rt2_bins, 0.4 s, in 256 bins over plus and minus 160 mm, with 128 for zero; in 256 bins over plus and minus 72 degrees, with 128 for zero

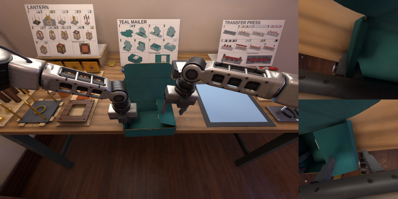R 430 -77 921, -2 17 -98, 10 -98 -17, 69. L 409 124 840, 1 0 -100, 10 -100 0, 9. Base. Head 3 48. Camera 116 4 1336, 67 4 -74, 5 -100 0

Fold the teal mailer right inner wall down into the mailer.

0 127 134 111 111 127 129 107 128 128 128 128 128 128 244 128 128 128 128 128
